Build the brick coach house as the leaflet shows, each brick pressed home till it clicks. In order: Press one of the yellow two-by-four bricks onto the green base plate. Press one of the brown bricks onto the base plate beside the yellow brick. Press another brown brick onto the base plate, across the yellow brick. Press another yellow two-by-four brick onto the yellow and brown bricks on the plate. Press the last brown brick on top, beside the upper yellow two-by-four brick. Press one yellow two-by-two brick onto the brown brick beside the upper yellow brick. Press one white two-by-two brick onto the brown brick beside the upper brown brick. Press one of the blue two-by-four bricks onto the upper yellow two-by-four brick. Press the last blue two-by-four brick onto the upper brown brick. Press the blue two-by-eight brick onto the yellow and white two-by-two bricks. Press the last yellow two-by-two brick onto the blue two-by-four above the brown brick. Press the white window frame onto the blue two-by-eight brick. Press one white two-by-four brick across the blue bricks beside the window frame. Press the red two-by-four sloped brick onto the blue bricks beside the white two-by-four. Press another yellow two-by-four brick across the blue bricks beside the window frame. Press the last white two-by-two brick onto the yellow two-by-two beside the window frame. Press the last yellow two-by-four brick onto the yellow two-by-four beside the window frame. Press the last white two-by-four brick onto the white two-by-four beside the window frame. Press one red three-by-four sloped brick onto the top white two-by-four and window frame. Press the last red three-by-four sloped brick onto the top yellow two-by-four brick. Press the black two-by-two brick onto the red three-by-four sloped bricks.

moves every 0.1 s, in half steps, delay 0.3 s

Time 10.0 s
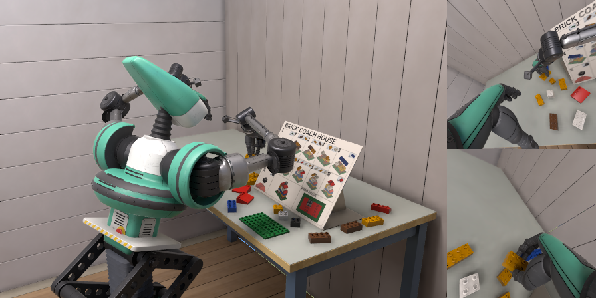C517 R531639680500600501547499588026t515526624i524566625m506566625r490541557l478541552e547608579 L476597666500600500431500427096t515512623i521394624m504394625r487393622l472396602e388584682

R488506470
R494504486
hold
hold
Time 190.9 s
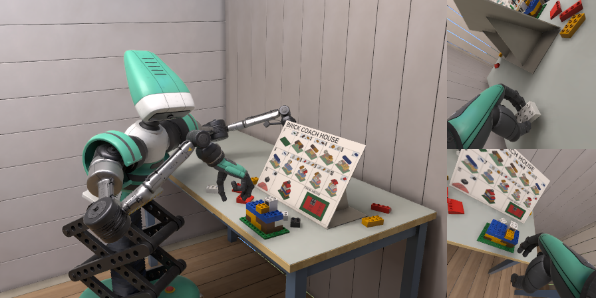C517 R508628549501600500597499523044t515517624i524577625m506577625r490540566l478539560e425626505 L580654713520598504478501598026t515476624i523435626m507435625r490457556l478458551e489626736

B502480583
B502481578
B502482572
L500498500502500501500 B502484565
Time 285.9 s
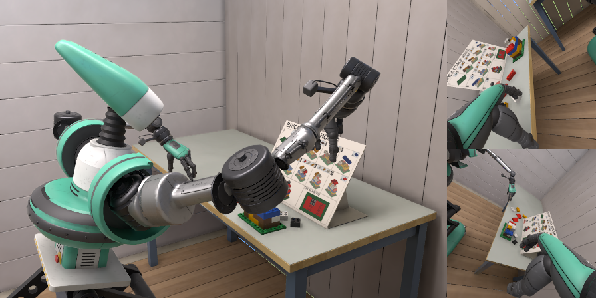C517 R558574493499600502475498597077t515501624i524593625m506592625r490540566l478539559e512567425 L457647649512598515418501557096t515509624i524397625m506397625r490460566l478461559e360589618

R500448500e500464515 L500448500e498454499
R500456500e497462512 L500456500500500500500e500458500
R500456500e497464512 L501456498e498460499
R499458502e497464512 L500458500e500462500
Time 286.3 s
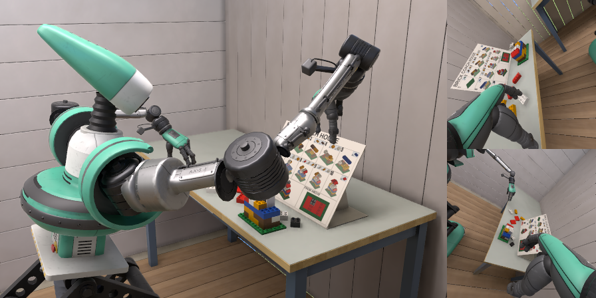C517 R557563493500600502475498597077t515501624i524593625m506592625r490540566l478539559e513562428 L457635649513598516418501557096t515509624i524396625m506397625r490460566l478461559e359580618

R502458501e497464512 L500458500e500462500
R501460502e497464510 L500460500e500462500
R500456500e496462513 L500454500e501460498
R500456500e496462513 L500454500e501460498
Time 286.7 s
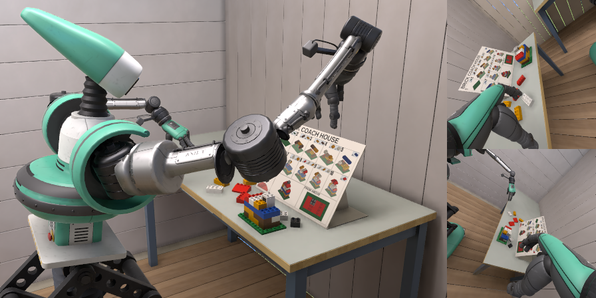C517 R558554493500600502475498597077t515501624i524593625m506592625r490540566l478539559e512555430 L457627649513598516418501557096t515509624i524396625m506397625r490460566l478461559e359572618

R500456500e496462513 L498456499e501460498
R502458501e498464514 L500460500e501464498
R501460502e498466514 L500462500e502466499
R501462502e498468514 L499462502e502468499
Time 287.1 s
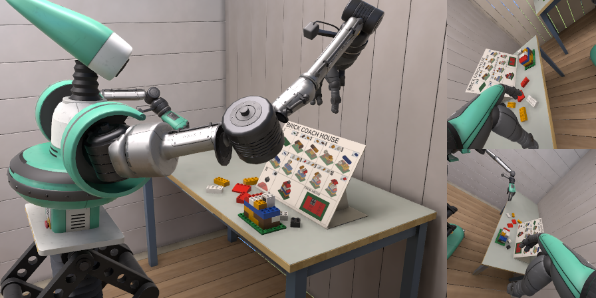C517 R558546493500600502475498597077t515501624i524593625m506592625r490540566l478539559e512547433 L457618649513598516418501557096t515509624i524396625m506397625r490460566l478461559e360564618

R499464502e498470516 L500464500e502470499
R500468500e500476515 L500466500e504474499
R502472501e499480516 L500472500499500502500e504476499
R502480501499500502500e500484515 L500480500e504478499
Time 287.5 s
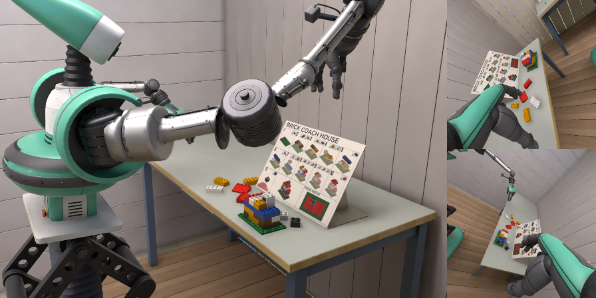C517 R558538493500600502475498597077t515501624i524593625m506592625r490540566l478539559e511540436 L457610649513598516418501557096t515509624i524397625m506397625r490460566l478461559e360557617

R502490501e501494513 Le502488499
R502500501
hold
hold
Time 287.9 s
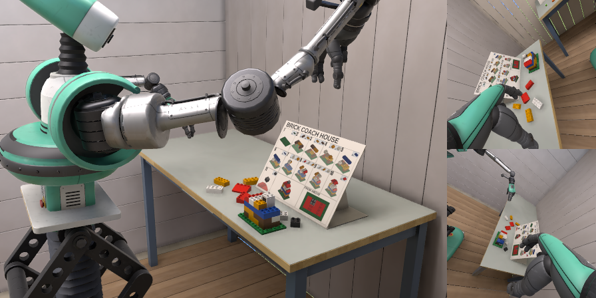C517 R558533493499600502475498597077t515501624i524593625m506592625r490540566l478539559e511536439 L457605649512598516418501557096t515509624i524396625m506397625r490460566l478461559e360552617

hold
hold
B501501499
B506503495
